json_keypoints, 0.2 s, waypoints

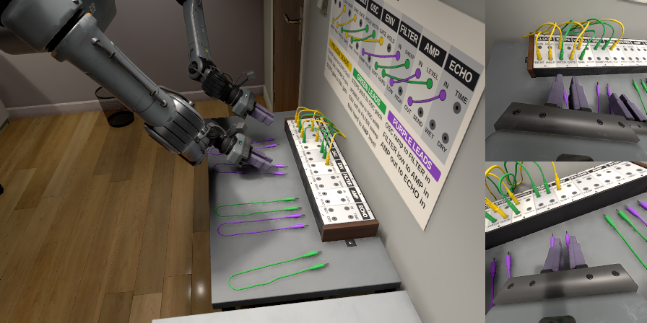R 447 -4 43, 84 -19 -51, -22 -97 1, 16. L 474 147 108, 79 -18 -59, -22 -97 0, 16. Base. Camera 335 -827 729, 3 78 -63, 99 -9 -5
{"right": {"points": [346.2, 19.4, 103.4, 451.1, 13.7, 42.7, 443.0, -21.6, 42.9]}, "left": {"points": [379.3, 168.8, 178.6, 470.1, 129.5, 108.4, 478.2, 164.5, 108.4]}, "base": [0.0, 0.0, 0.000]}

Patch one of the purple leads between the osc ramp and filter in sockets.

{"right": {"points": [346.0, 19.4, 103.4, 450.9, 13.6, 42.6, 442.9, -21.7, 42.8]}, "left": {"points": [378.9, 169.4, 157.3, 469.6, 130.0, 86.9, 477.6, 165.1, 86.8]}, "base": [0.0, -0.1, 0.000]}
